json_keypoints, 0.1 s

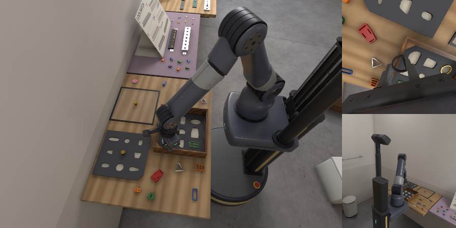R 432 226 83, 0 0 -100, 60 -80 0, 35. Base. Camera 382 596 871, 6 -56 -83, -99 -12 1
{"arm": {"points": [431.4, 225.5, 203.2, 415.2, 247.9, 83.3, 448.4, 204.2, 83.2]}, "base": [0.0, 0.0, 0.000]}

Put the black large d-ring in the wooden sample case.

{"arm": {"points": [438.3, 201.3, 202.6, 431.4, 224.0, 82.4, 445.9, 177.2, 82.8]}, "base": [0.1, 0.0, 0.000]}
